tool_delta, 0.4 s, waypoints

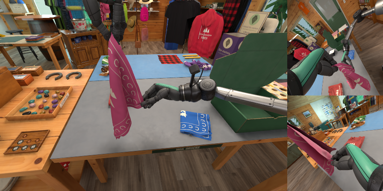R 3 297 338, -81 42 -40, -44 0 90, 0, tips 17 42 125, 23 52 126, 4 47 125, -13 47 122, -28 49 109. L -70 77 323, 17 98 5, -95 18 -26, 0, tips 11 -40 124, 17 -48 125, 3 -48 126, -12 -47 122, -28 -49 109. Base. Head -6 31. Camera 518, 1 61 79, 100 -1 0

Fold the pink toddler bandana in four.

R498502500500500500500t501522491i497486494m500495497r500500500l500501500 L497500501500500500500t507479491i502512495m501506497l500500500 B501500500 E499500
